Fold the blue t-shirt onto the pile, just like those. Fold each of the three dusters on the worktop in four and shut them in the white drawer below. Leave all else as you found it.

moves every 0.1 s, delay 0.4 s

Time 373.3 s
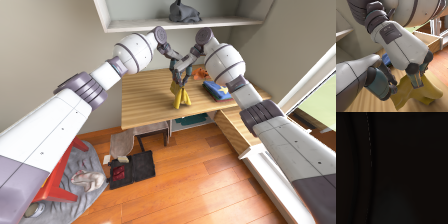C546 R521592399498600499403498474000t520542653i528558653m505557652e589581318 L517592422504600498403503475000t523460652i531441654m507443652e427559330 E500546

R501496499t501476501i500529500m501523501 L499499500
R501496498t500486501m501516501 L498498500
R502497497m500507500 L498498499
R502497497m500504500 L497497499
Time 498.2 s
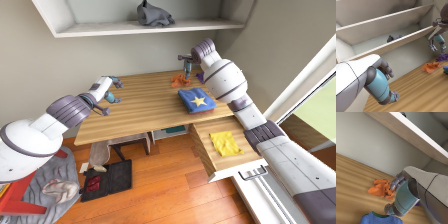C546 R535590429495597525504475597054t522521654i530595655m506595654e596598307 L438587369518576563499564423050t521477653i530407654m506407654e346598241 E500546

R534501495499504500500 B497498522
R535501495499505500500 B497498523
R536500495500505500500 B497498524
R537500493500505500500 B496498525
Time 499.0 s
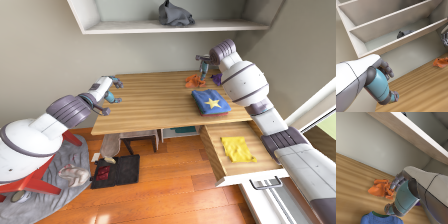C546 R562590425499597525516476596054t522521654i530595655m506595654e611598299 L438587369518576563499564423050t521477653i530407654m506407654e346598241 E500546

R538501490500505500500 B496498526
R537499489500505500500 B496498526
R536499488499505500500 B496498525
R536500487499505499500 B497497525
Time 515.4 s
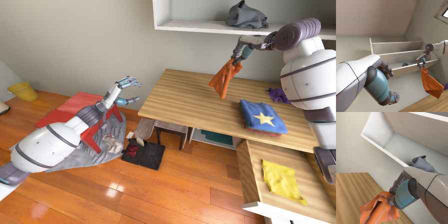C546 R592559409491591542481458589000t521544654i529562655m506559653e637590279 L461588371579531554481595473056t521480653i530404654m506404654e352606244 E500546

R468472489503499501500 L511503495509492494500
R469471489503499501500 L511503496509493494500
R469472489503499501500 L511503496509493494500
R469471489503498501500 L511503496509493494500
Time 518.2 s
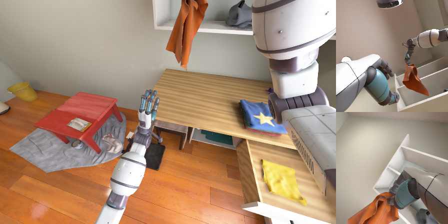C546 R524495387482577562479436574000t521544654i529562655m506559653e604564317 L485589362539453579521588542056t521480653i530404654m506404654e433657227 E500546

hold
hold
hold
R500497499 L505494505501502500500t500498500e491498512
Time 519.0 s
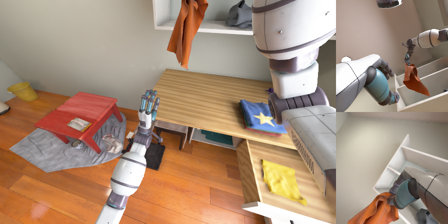C546 R524495387482577562479436574000t521544654i529562655m506559653e605564317 L485589362539453579521588542056t521480653i530404654m506404654e433657227 E500546

R499490497 L520480518501511499500
R499489497 L521478519502511499500
R500489497 L521478521502511499500
R499489497 L522478521501512499500
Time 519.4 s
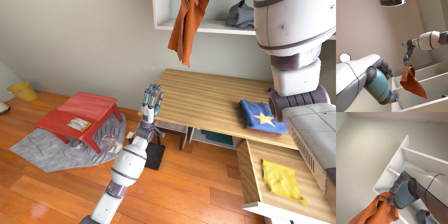C546 R524492386482577562479436574000t521544654i529562655m506559653e604561318 L491583367546451574526587541052t521477653i530405654m506405654e426653240 E500546

R499489497 L522478521501512499500
R499489496 L521478520501511499500
R500490496 L520479519502511499500
R500490497 L520480517501510499500
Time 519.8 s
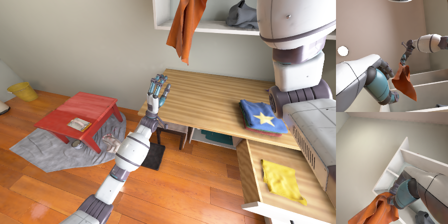C546 R524488385482577562479436574000t521544654i529562655m506559653e603558320 L500574374556448565534586539052t521478653i530406654m506405654e426649256 E500546

R499491497 L518482517501509499500
R499492497 L516485515501508499500
R499494498 L513487512501507499500
R499496499 L508492507
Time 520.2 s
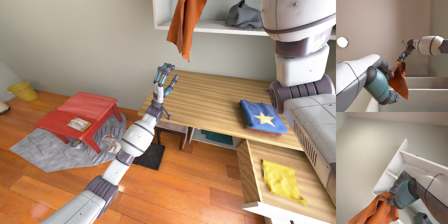C546 R523483383482577562479436574000t521544654i529562655m506559653e602554321 L509565382565446554541584535052t521478653i530406654m506405654e429642272 E500546

hold
hold
hold
hold
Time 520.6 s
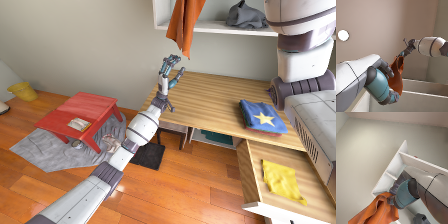C546 R523480382482577562479436574000t521544654i529562655m506559653e601551321 L516559388570444544547583531052t521478653i530406654m506405654e433635283 E500546

hold
hold
L500500500500501500500
hold
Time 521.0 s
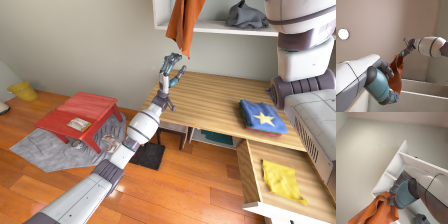C546 R523480382482577562479436574000t521544654i529562655m506559653e601551322 L517558388570444544547583530052t521478653i530406654m506405654e434635284 E500546

hold
hold
hold
hold
hold
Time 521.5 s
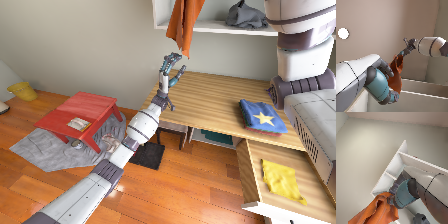C546 R523480382482577562479436574000t521544654i529562655m506559653e601551322 L517558388571444543547583530052t521478653i530406654m506405654e434635284 E500546

hold
hold
hold
hold
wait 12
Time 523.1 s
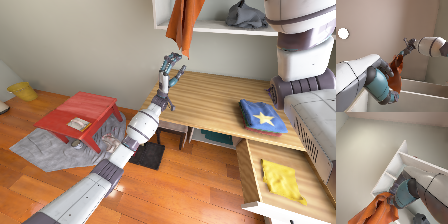C546 R523480382482577562479436574000t521544654i529562655m506559653e601551322 L517558388571444543547583530052t521478653i530406654m506405654e434635284 E500546

L503499503
L507498505
L510497507
R501500500 L510496508499500500500
L510495508
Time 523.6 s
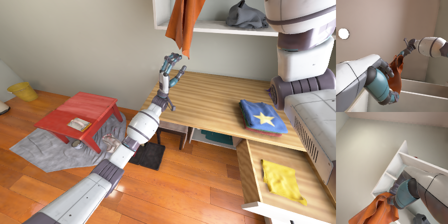C546 R523480382482577562479436574000t521544654i529562655m506559653e601551322 L517558388571444543547583530052t521478653i530406654m506405654e434635284 E500546

L510493507
L509492506
L508491506
L507491505
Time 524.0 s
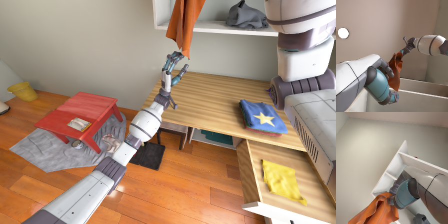C546 R523480382482577562479436574000t521544654i529562655m506559653e601551321 L520557391571444543547583530052t521478653i530406654m506405654e437633287 E500546

L506490504
L505490503
L504490502
hold
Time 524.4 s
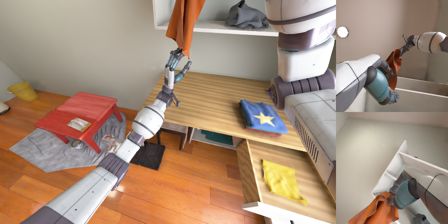C546 R523480382482577562479436574000t521544654i529562655m506559653e601551321 L524554394571444544547583530052t521478653i530406654m506405654e440631290 E500546

hold
hold
hold
hold
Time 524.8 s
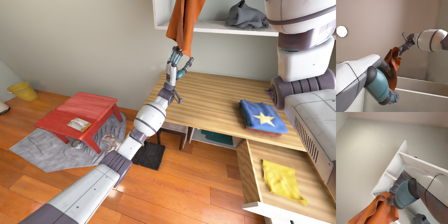C546 R523480382482577562479436574000t521544654i529562655m506559653e601551321 L526550395571444544547583529052t521478653i530406654m506405654e442629292 E500546

hold
hold
hold
hold
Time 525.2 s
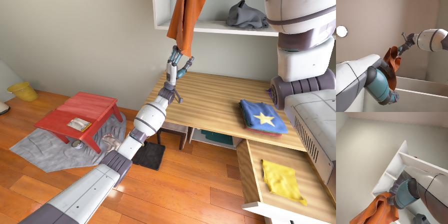C546 R523480382482577562479436574000t521544654i529562655m506559653e601551321 L526549395571444544547583529052t521478653i530406654m506405654e442629292 E500546

hold
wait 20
L500499501t500499500m500501500
L500498501t500496500i500504500m500504500
L501497501t500495500m500505500
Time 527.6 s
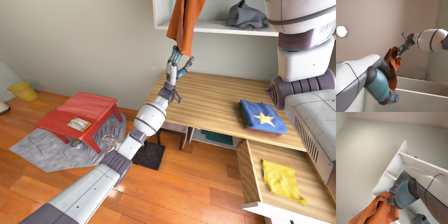C546 R523480382482577562479436574000t521544654i529562655m506559653e601551321 L526549395571444544547583529052t521478653i530406654m506405654e442629292 E500546

L501496500i500504500m500505500
L501496500t500496500i500504500m500505500
Lt500496500i500504500m500505500
L500499500t500496500i500504500m500505500
Lt500496500i500504500m500505500
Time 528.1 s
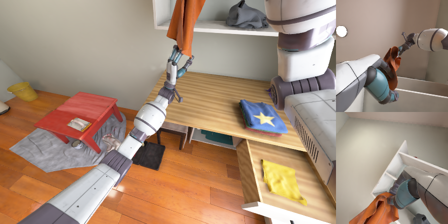C546 R523480382482577562479436574000t521544654i529562655m506559653e601551321 L527548395571444544547583529044t521474653i530410654m506410654e443629292 E500546

Lt500496500i500504500m500505500
Lt500496500i500504500m500505500
Lt500495500i500504500m500505500
Lt500495500i500504500m500505500
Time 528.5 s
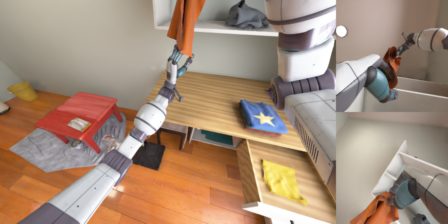C546 R523480382482577562479436574000t521544654i529562655m506559653e601551321 L527548395571444544547583529034t521470653i530415654m506416654e443629293 E500546

Lt500495500i500504500m500505500
Lt500495500i500504500m500505500
Lt500495500i500504500m500505500
Lt500495500i500505500m500505500
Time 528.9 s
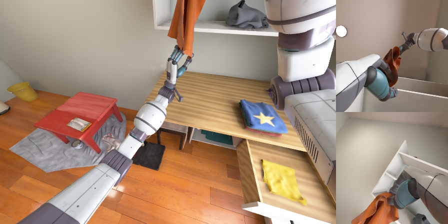C546 R523480382482577562479436574000t521544654i529562655m506559653e601551321 L527548395571444544547583529023t522465653i529420654m506423654e443629293 E500546

Lt500495500i500505500m499505500
Lt500495500i500505500m499505500
Lt499495500i500505500m500505500
Lt499495500i500505500m500505500
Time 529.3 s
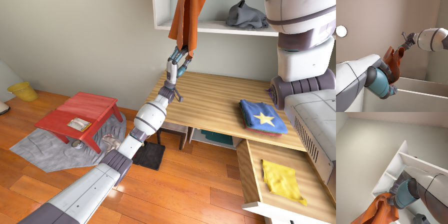C546 R523480382482577562479436574000t521544654i529562655m506559653e601551321 L527548395571444544547583529012t522459653i529424655m506429655e443629293 E500546

Lt500495500i500506500m500505500
Lt500494499i500507499
Lt500496499i500508499
Lt501489497i500507498m501505498
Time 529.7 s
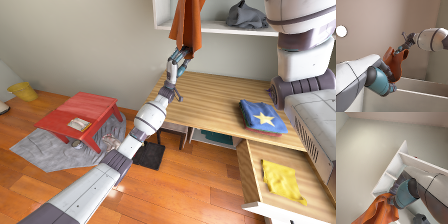C546 R523480382482577562479436574000t521544654i529562655m506559653e601551321 L527548395571444544547583529000t521453654i529430655m506435655e443629293 E500546

Lt502478493i500513495m501508496
Lt503466487i499520491m501511494
Lt503463485i499520490m501510494
hold
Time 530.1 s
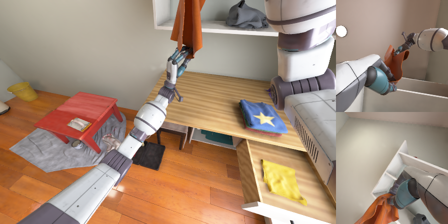C546 R523480382482577562479436574000t521544654i529562655m506559653e601551321 L527548395570444544547583529000t521454655i530434656m505437656e443629293 E500546

Li500522490
Li504523490m501508496
R503500501 L501499498499500501500
R509501503 L498498498499499502500
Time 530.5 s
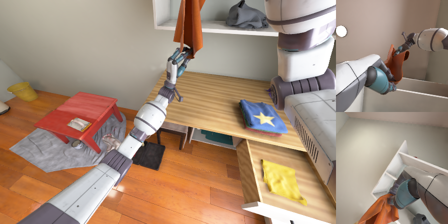C546 R523480382482577562479436574000t521544654i529562655m506559653e601551321 L527548395571444544547583529000t520451654i527434656m506442653e443629292 E500546

R515502505 L494496497499499502500t503468486
R517504507501500500500 L492496498498498503500
R517505509 L494494496498499503500
R518505508 L492492496498498503500
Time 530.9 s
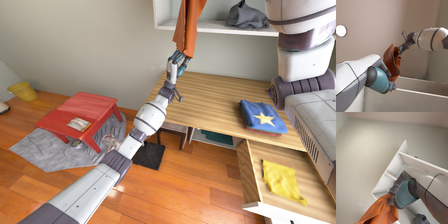C546 R523480383482577562479436574000t521544654i529562655m506559653e601551321 L527547395571445545547584529000t522449654i524432656m505443653e443629292 E500546

R518506507 L491492495498498503500
R518508507501500500500 L491492495498498504500
R518509509 L491491496497498504500
R519509509501500500500 L491490497497497504500
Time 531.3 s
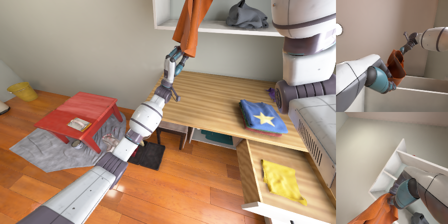C546 R530481385482576562479435573000t521544654i529562655m506559653e605554319 L524545394572450548542587527000t522449654i524431656m505443653e438630290 E500546

R519511509501500500500 L491489496497497504500
R518513509 L490488496497497505500
R516513510501500500500 L490487496497497505500
R515514511 L490487497496497505500
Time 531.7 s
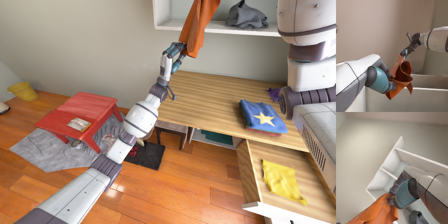C546 R538484389482575563479434573000t521544654i529562655m506559653e609558316 L520542392573456552536590525000t522449654i524431656m505443653e432631288 E500546

R514516511502501501500 L491487498495496505500
R514519512 L491484498495495505500
R514523512502501501500 L491483497495494506500
R515526513503501501500 L491482497494494506500
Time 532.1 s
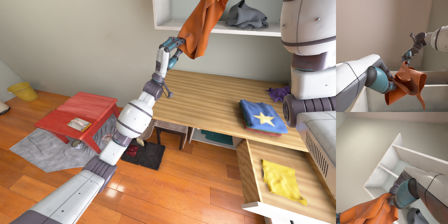C546 R545489393482575564479433572000t521544654i529562655m506559653e614563312 L516537391573464557529593522000t522449654i524431656m505443653e426631287 E500546

R513529513503501501500 L491481498494494506500
R512530513503501501500 L491479498494494506500
R511531512503501500500 L491478499494494506500
R510531510503501500500 L492478499494494505500
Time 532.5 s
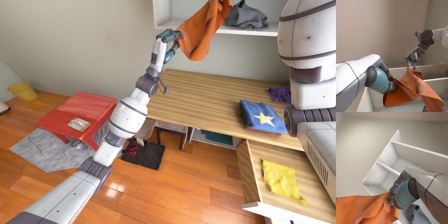C546 R551498397482573566481431570000t521544654i529562655m506559653e617571308 L513531391571474565519597517000t522450654i525431656m505443653e422631286 E500546

R508529507503501501500 L493478499494494505500
R505528505503501501500e505522483 L493478499494494506500
R502525503503501501500 L493478500494494506500
R498523501504501501500 L493479501494493504500
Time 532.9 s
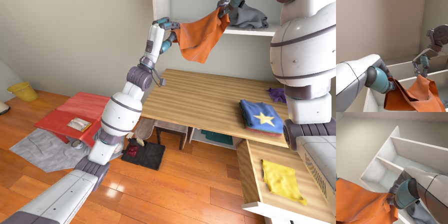C546 R556510403482570569482428567000t521544654i529562655m506559653e620582301 L509523391567486573510599510000t522450654i525431656m505443653e419629287 E500546

R495522500505501501500 L494480502493493503500
R493521500506501501500 L496479502493493503500
R490519501506501502500 L496479502494493504500
R487518500506501502500 L496480503494493504500
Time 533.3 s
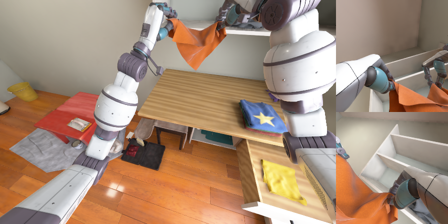C546 R558521405482566573484425564000t521544654i529562655m506559653e622591294 L506515391561498579501600502000t522450654i525432656m505443653e419625292 E500546

R485516500505501501500 L496481503494493503500e501481518
R483516500505501501500 L497481503495494503500e497478519
R482514499505501501500 L496481503495494503500e499479518
R481514498505501501500 L497483504495494503500
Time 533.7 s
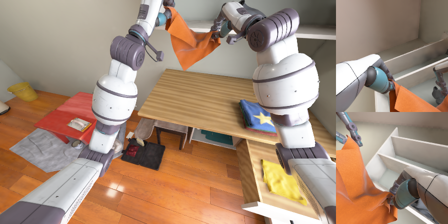C546 R554529405481560578486420558000t521544654i529562655m506559653e619602289 L504507393553508585496600492000t522450654i525432656m506443653e424621298 E500546

R482511498505501501500 L498483504495494503500
R481512498504501501500 L499485504495495503500e498478516
R482510498504500501500 L498485503496496502500e492476515
R482510498503500501500 L497487503496496502500e490476514
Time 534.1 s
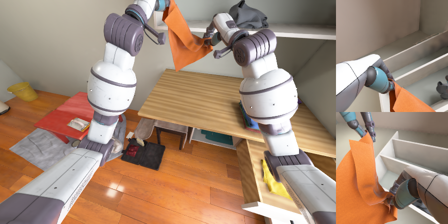C546 R547535405482554582488416552000t521544654i529562655m506559653e612611286 L502499394545517588493599484000t523450654i525432655m506443653e424613305 E500546

R486506498 L498490502497497502500e493482510
R493503498501501500500 L500494501499498501500e497490505
hold
hold
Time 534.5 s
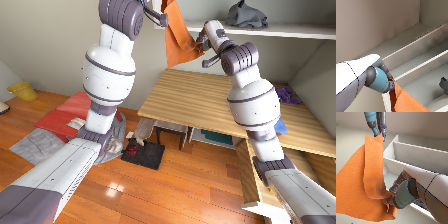C546 R540539405481548586490412547000t521544654i529562655m506559653e604619285 L501494396538524590491597478000t523450654i525432655m506444652e424604311 E500546

hold
hold
hold
Rt504530488i500483492m501495497
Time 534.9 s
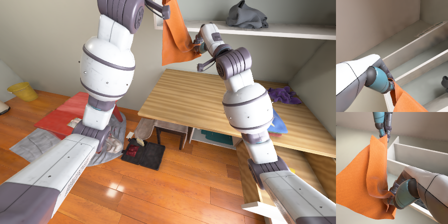C546 R537540404482547586490412546000t521544654i529562655m506559653e600622284 L501492397535526590491597476000t523450654i525432655m506444652e423600314 E500546

Rt502511495i501501499m500511500
Rt501485500i502525502m500528502
Rt501473501i503530500m500531503
Rt500473501i501527499m500520500
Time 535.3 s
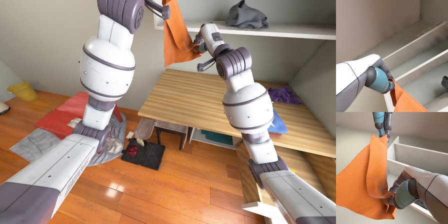C546 R537540404482547586490412546000t520544654i529562655m506559653e600622284 L501492397535526590491597476000t523450654i525432655m506444652e423600314 E500546

Rt500487499m500512499
Rt501497499
Ri500501500
hold
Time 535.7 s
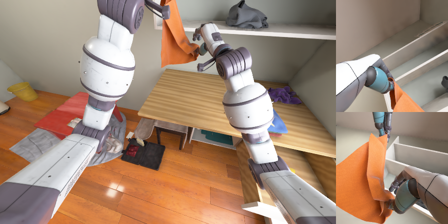C546 R537540404482547586490412546041t521527654i530588656m506588656e600622284 L501492397535526590491597476000t523450654i525432655m506444652e423600314 E500546

hold
hold
R500499500
R501499500
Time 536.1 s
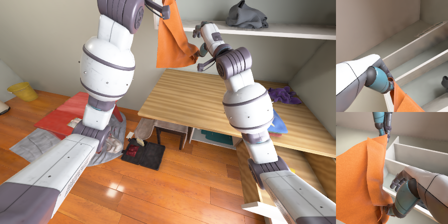C546 R537540404482547586490412546055t522520653i530596654m506596654e600622284 L501492397535526590491597476000t523450654i525432655m506444652e423600314 E500546

hold
R501500499
R501500499
R501500498
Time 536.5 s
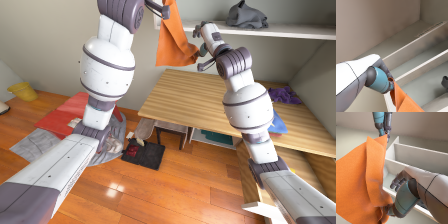C546 R537540404482547586490412546056t522520653i530596654m506596654e600622284 L501492397535526590491597476000t523450654i525432655m506444652e423600314 E500546

R502500498501499500500
R503501497503499501500
R507502495505500501500
R510502492506500501500
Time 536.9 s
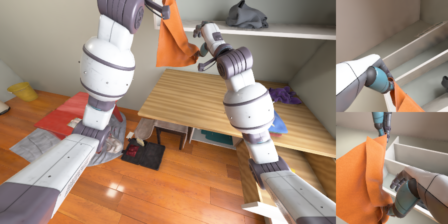C546 R538540404482547586490412546056t522520653i530596654m506596654e600622284 L501492397535526590491597476000t523450654i525432655m506444652e423600314 E500546

R515502489506500502500
R518503487507500502500
R520504485507500502500
R520504485507500501500
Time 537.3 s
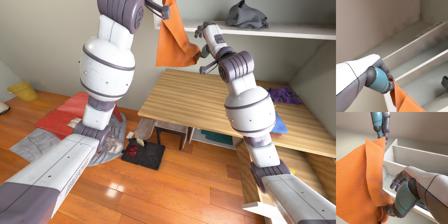C546 R539540402481543588491410542056t522520653i530596654m506596654e601623281 L501492397535526590491597476000t523450654i525432655m506444652e423600314 E500546

R501501501500500500500
hold
hold
hold
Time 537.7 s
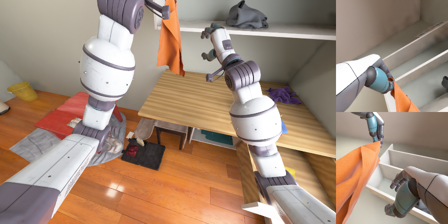C546 R545541398480536591492407535055t522520653i530596654m506596654e604628273 L500492397535526590491597476000t523450654i525432655m506444652e423600314 E500546

hold
hold
hold
hold
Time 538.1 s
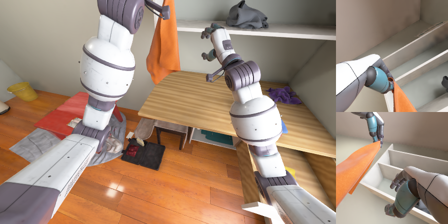C546 R545540398480535592492406534055t522520653i530596654m506596654e605628273 L501492397535526590491597476000t523450654i525432655m506444652e423600314 E500546

hold
hold
hold
hold
